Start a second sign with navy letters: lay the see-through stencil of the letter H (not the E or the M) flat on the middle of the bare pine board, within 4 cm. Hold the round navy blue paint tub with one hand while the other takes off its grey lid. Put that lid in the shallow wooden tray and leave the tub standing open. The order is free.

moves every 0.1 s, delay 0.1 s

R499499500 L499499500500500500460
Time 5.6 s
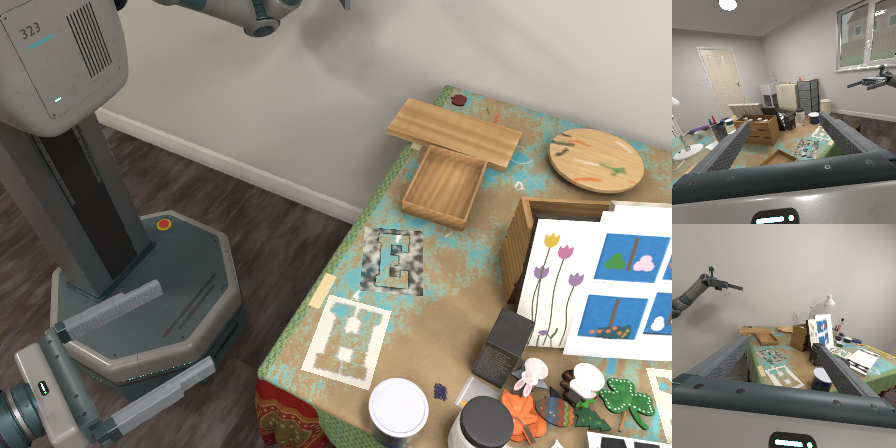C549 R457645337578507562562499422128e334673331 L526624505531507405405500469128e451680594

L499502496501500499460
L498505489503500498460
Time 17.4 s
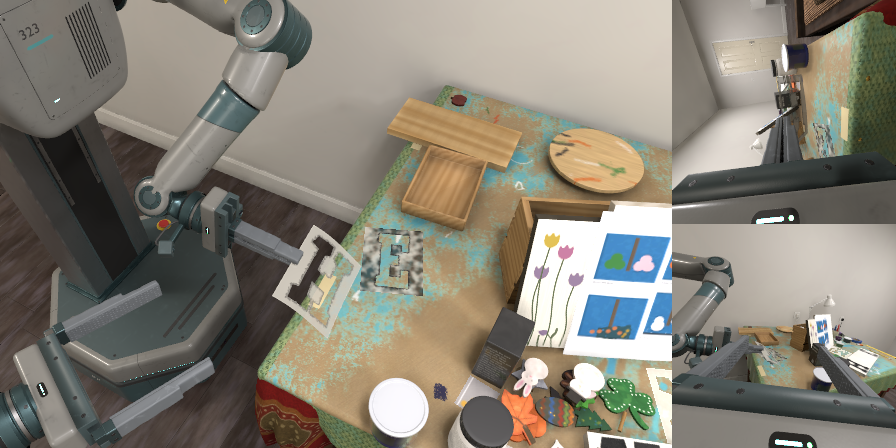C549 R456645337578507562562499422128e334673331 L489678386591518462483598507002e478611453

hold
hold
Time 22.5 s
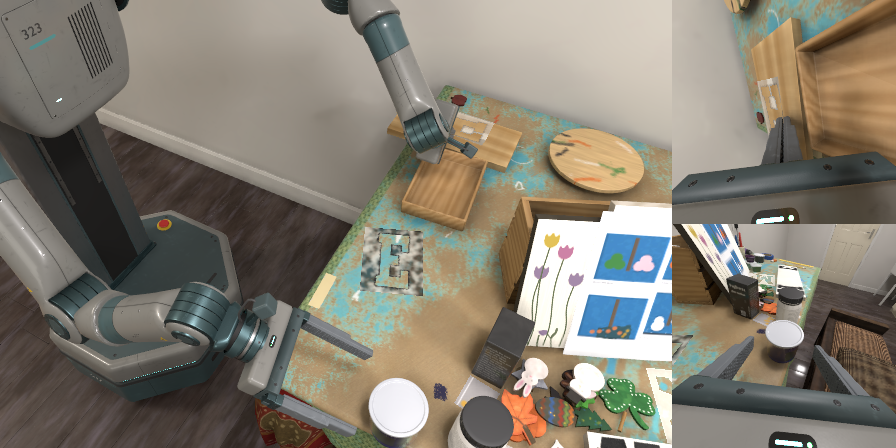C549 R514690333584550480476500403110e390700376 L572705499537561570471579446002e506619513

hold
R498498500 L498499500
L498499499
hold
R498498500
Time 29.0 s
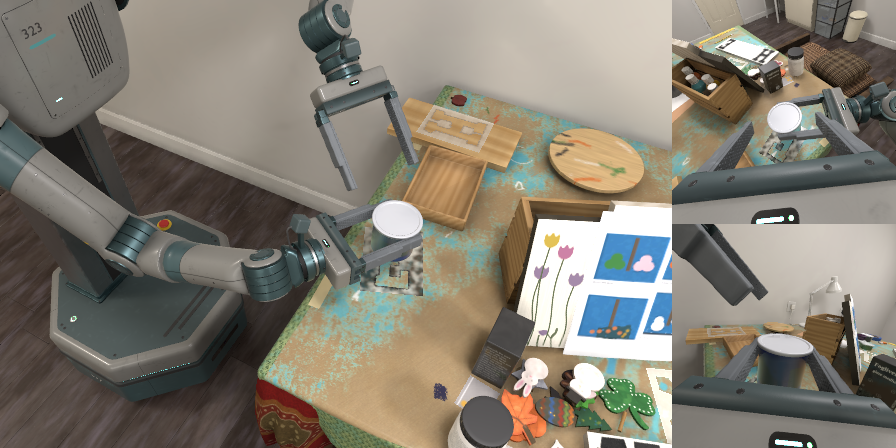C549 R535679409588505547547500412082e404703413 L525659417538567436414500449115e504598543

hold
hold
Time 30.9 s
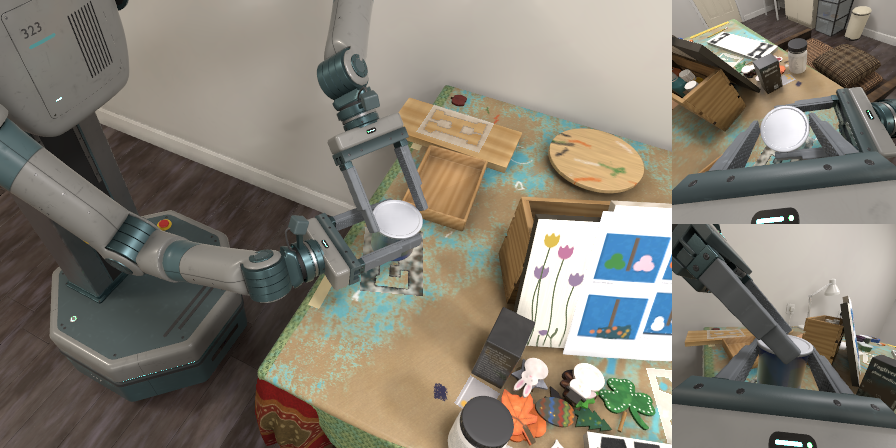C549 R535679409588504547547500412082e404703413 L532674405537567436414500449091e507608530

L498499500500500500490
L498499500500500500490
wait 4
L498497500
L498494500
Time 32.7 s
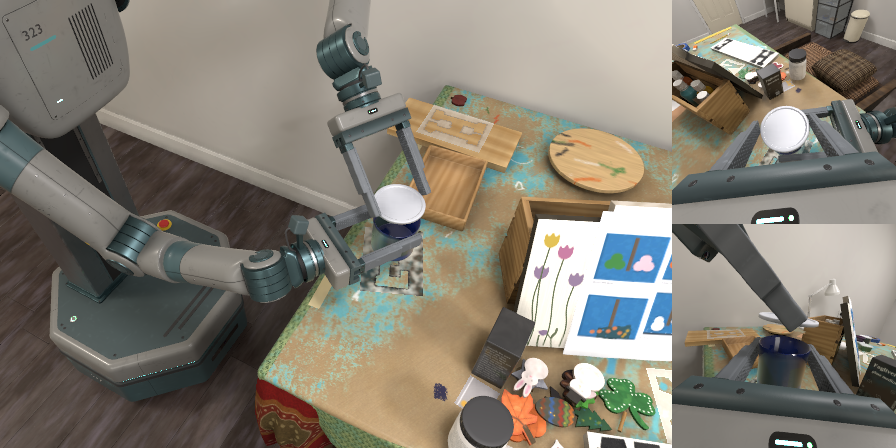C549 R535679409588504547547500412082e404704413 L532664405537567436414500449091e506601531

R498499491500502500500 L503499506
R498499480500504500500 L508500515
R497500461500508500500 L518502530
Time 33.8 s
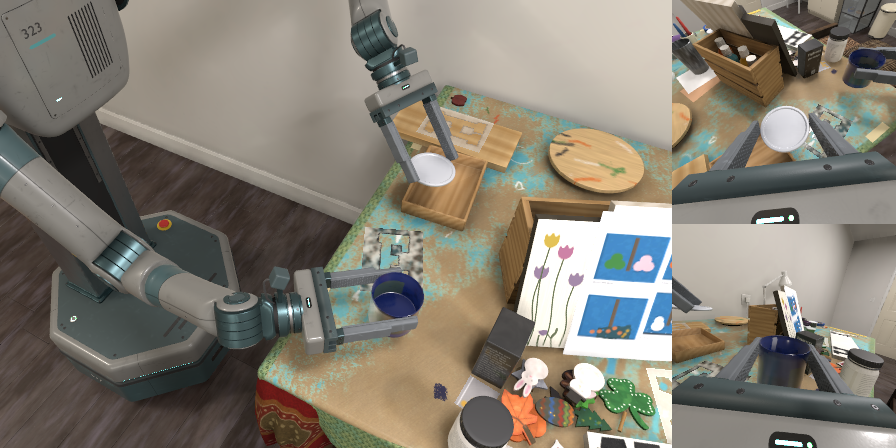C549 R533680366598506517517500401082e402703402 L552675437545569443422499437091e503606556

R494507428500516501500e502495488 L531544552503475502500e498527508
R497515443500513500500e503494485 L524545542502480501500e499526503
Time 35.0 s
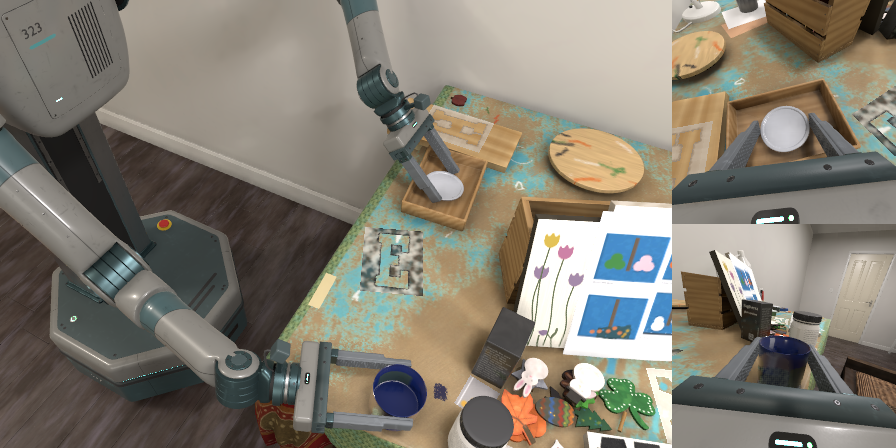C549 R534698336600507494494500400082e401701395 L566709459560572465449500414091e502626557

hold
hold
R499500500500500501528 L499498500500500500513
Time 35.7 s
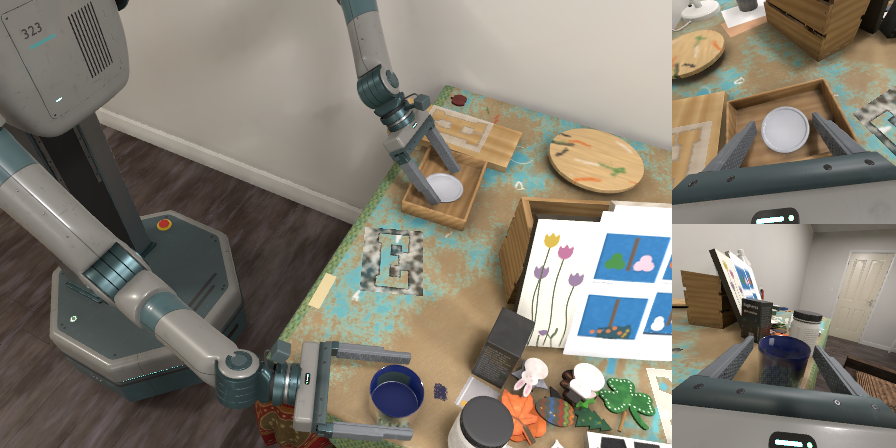C549 R534699336600507494494500400110e401701395 L566709459560572465449500414104e502626557

R486496501 L493487503
R472493501 L486472507
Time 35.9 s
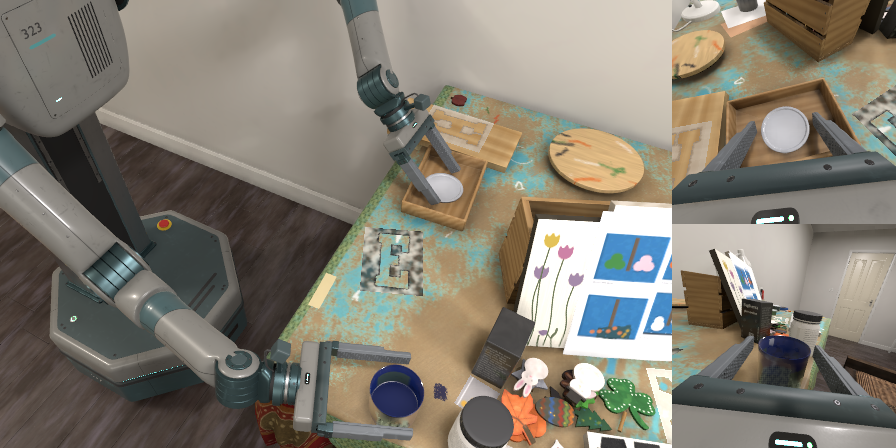C549 R533698336600507494494500400110e401701395 L566709459560572465449500414104e502626558

R456489502 L477455512e494478523
R444485503500500499500 L471442516e492469528
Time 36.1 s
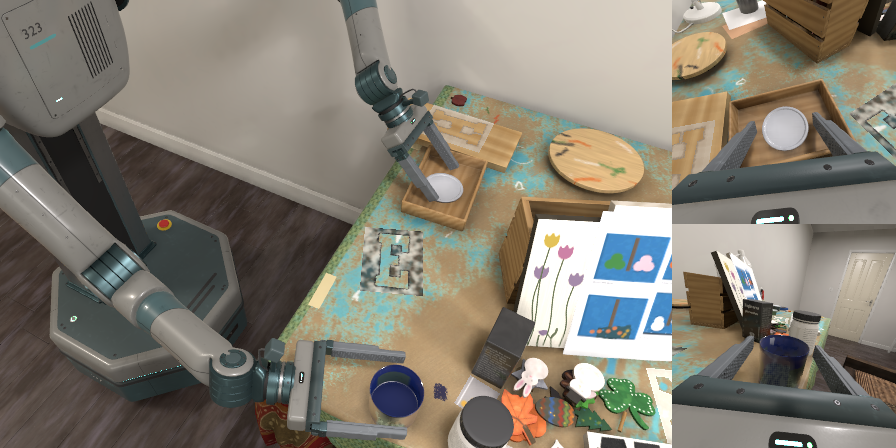C549 R528698336599508494493500400110e396705397 L563704461560572465449500414104e501622562

R437484504 L468435518e490467531
R441485504e473516507 L470440517e489470527
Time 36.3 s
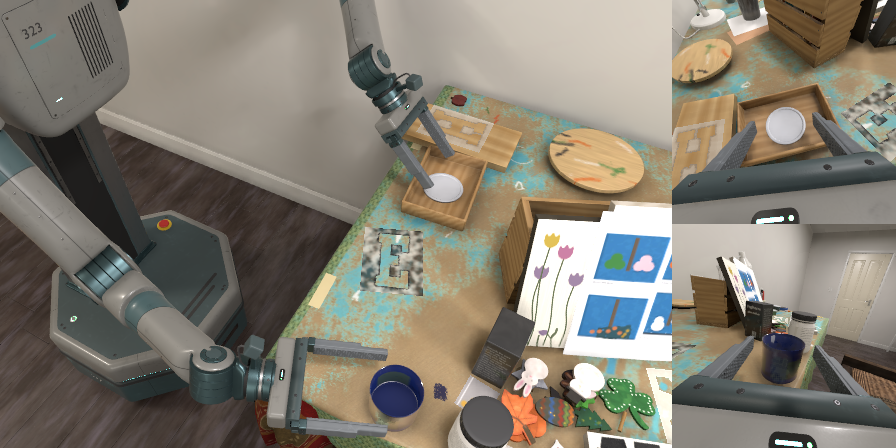C549 R519695337599508493493500400110e389709399 L558694463560572464449500414104e499617567

R453488503e470514505 L476453514e491477521
R470492502 L484469509
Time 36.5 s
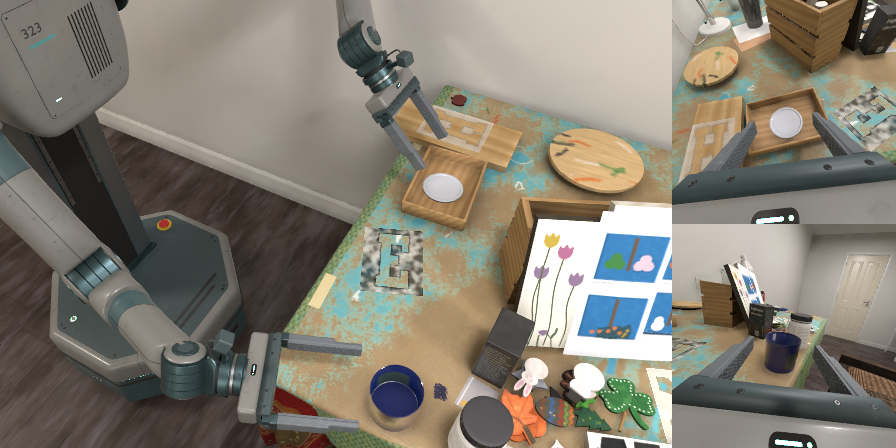C549 R511693337600507493493500400110e386711400 L555686466560572464449500414104e498614570

R484496501 L491484504
hold
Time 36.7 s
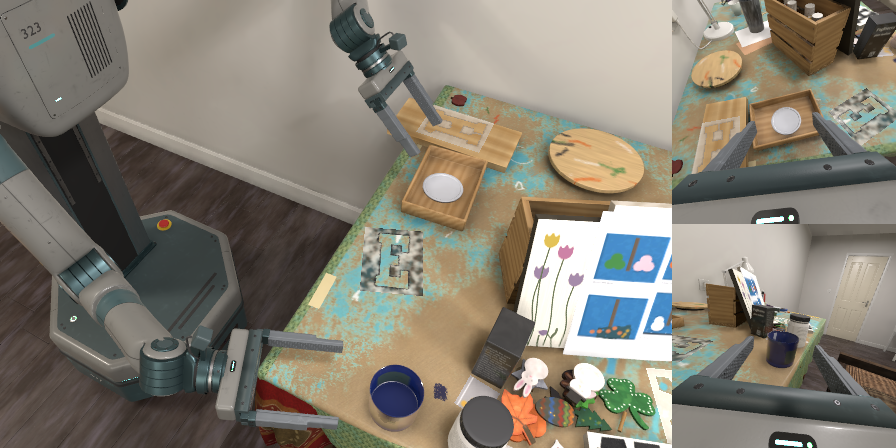C549 R505692338600507493493500400110e382713401 L552680468560572464449500414104e496611573

hold
hold
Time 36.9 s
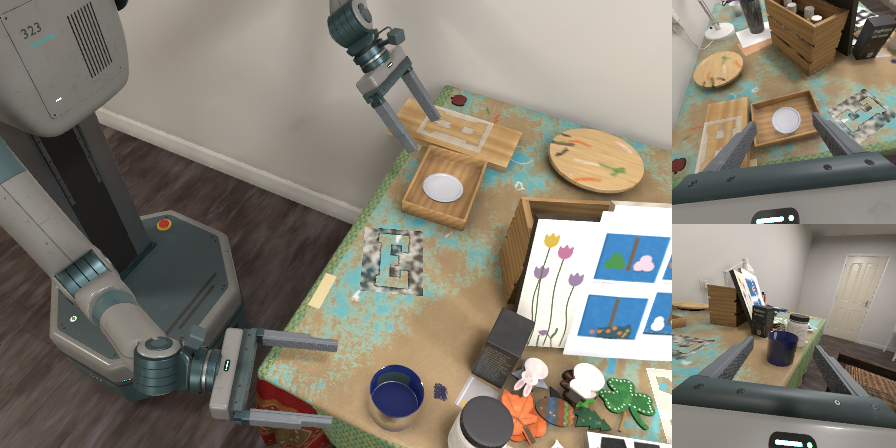C549 R504691338600507493493500400110e381713401 L551679468560572465449500414104e496611573

L499498500
hold
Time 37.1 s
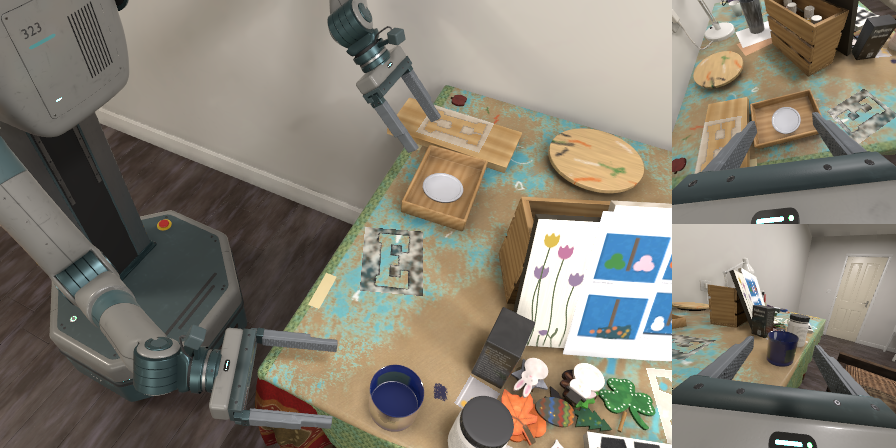C549 R504691338600507494494500400110e381713401 L551679468560572465449500414104e496611573

hold
hold
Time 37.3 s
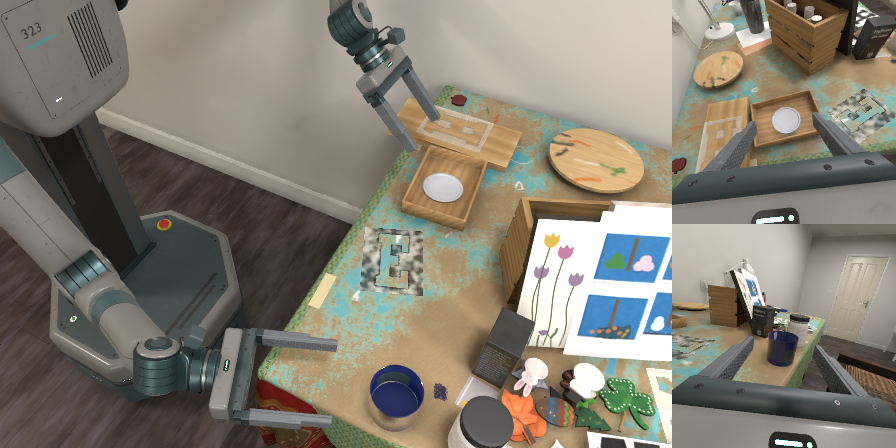C549 R504691338600507494494500400110e381713401 L551679468560572465449500414104e496611573

hold
hold
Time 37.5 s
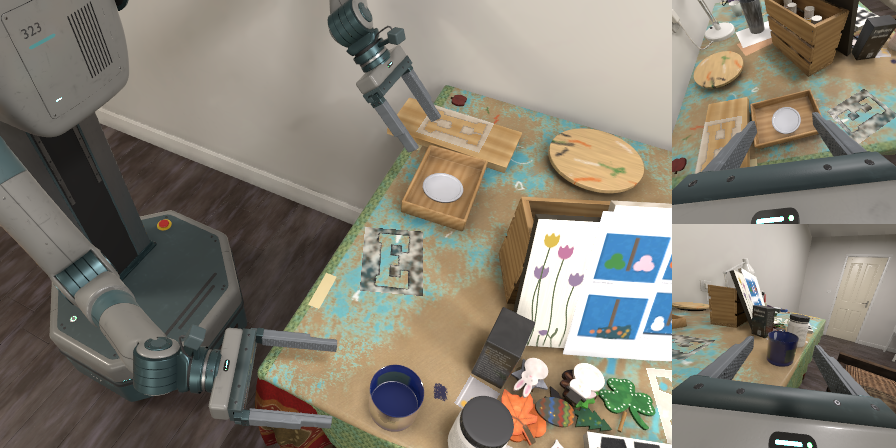C549 R504691338600507494494500400110e381713401 L551679468560572465449500414104e496611573

hold
hold
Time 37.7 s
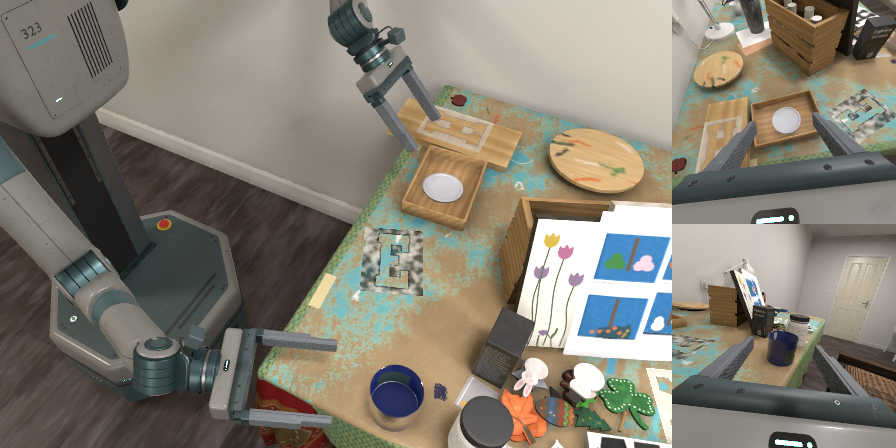C549 R504691338600507494494500400110e381713401 L551679468560572465449500414104e496611573

done
